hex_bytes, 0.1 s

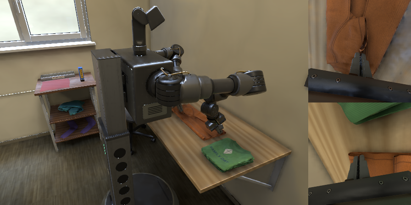R 390 698 973, 45 87 20, -79 49 -36, 3. L 187 692 1235, 38 91 17, -83 42 -37, 3. Base. Camera 723, -1 45 89, 100 1 0

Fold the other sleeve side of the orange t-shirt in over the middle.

803801806800800800FF87FE801805800800800FFF800800800
